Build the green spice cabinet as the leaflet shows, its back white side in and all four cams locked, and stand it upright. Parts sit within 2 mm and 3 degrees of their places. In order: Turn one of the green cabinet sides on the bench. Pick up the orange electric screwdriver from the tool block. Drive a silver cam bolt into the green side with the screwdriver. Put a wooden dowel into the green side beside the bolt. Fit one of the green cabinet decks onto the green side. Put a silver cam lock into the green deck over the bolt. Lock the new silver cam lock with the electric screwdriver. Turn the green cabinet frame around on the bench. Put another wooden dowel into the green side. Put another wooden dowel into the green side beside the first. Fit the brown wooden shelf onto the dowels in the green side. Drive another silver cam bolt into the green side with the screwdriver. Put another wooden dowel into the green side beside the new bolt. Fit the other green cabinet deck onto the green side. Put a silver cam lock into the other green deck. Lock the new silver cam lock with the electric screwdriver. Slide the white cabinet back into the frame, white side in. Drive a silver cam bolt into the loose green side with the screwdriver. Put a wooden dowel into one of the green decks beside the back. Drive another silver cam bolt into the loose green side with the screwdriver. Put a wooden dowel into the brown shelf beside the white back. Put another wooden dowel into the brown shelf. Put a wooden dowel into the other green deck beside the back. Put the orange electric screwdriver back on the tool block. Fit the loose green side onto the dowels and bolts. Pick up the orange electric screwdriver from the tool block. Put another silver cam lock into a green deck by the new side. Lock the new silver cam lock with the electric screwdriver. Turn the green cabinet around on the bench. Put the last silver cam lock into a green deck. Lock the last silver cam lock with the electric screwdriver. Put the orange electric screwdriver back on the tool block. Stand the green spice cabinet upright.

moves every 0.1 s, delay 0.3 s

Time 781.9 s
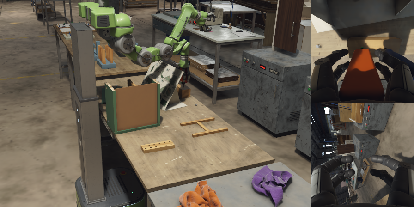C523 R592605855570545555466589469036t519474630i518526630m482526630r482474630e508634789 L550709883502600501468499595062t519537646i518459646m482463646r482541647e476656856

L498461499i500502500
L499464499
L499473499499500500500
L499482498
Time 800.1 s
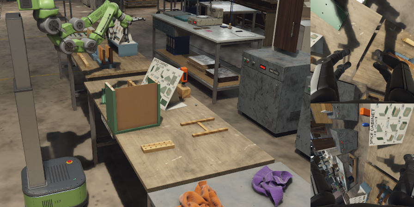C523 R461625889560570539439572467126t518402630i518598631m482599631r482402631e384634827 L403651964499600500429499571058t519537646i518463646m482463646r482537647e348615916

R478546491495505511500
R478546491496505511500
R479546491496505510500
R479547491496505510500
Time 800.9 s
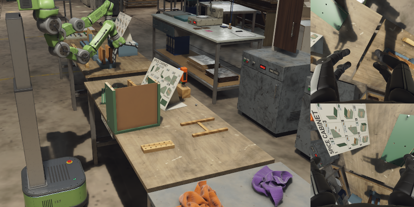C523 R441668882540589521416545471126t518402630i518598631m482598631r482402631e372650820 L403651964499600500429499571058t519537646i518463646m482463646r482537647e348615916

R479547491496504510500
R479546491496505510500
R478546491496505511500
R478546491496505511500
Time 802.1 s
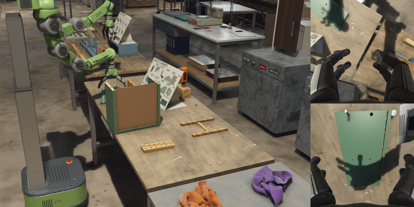C523 R415725872501600500401501486126t518402630i518598631m482598631r482402631e364662813 L403651964499600500429499571058t519537646i518463646m482463646r482537647e348615916

hold
hold
hold
R501499500
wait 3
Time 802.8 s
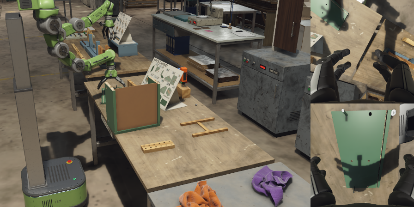C523 R414726872501600500401501486126t518402630i518598631m482598631r482402631e363663813 L403651964499600500429499571058t519537646i518463646m482463646r482537647e348615916

R499499499
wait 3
R499504499500501501500
R499511499
R499520498
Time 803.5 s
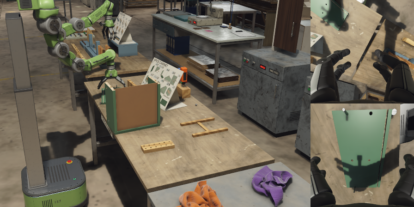C523 R415726872501600500401501486126t518402630i518598631m482598631r482402631e364663814 L403651964499600500429499571058t519537646i518463646m482463646r482537647e348615916

R499525498
R498524499
R498520499
R499516499
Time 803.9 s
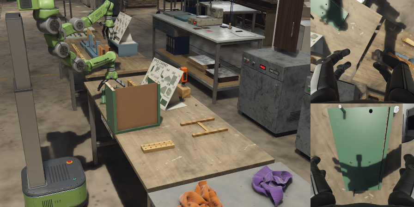C523 R415731872500600499401500487126t518402630i518598631m482598631r482402631e364663814 L403651964499600500429499571058t519537646i518463646m482463646r482537647e348615916

R499514498
R500511499
R500508499
R499505498
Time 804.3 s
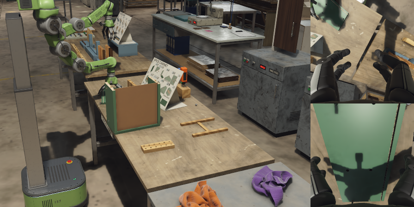C523 R414741872500600499401499487126t518402630i518598631m482598631r482402631e365663815 L403651964499600500429499571058t519537646i518463646m482463646r482537647e348615916

hold
hold
Rt500505504i500497502m500497502r500503502
Rt500511509i500491506m500491506r500509506
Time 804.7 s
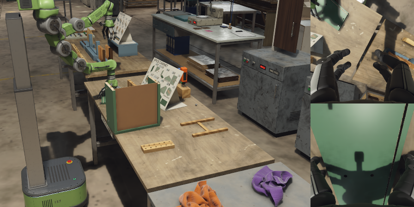C523 R414745872500600499401500487126t518402630i518598631m482598631r482402631e365663815 L403651964499600500429499571058t519537646i518463646m482463646r482537647e348615916

Rt500514510i500487508m500487508r500513508
Rt500513509i500489507m500489507r500511507
Rt500509506i500490506m500490506r500510506
Rt500505502i500490505m500490505r500509505
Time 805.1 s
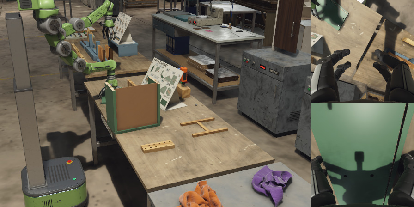C523 R414745872500600500401500487126t518409636i518593635m482593635r482407635e365663815 L403651964499600500429499571058t519537646i518463646m482463646r482537647e348615916

Rt500517507i500471511m500471511r500528510
Rt500531510i500451512m500451512r500548512
Rt500534510i500446511m500446511r500554511
Rt500534510
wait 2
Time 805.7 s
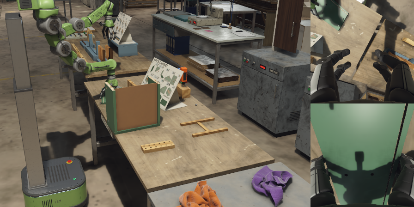C523 R414744872500600500401500487126t519414639i518586638m482586638r482414638e365663815 L403651964500600500429499571058t519537646i518463646m482463646r482537647e348615916

R499498498
R499494498
R499486499
R499478499
R499472499
R499470499
R500475500
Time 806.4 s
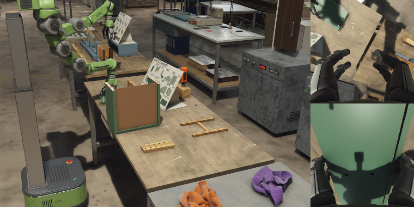C523 R414742872500600499401500487126t519414639i518586638m482586638r482414639e365663815 L403651964499600500429499571058t519537646i518463646m482463646r482537647e348615916

R500484499
R500492499
hold
hold
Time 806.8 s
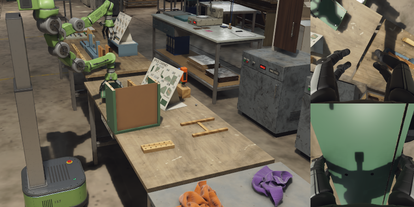C523 R414731872500600500401500487126t519414639i518586638m482586638r482414639e364663814 L403650964499600500429499571058t519537646i518463646m482463646r482537647e348615916

hold
hold
hold
hold
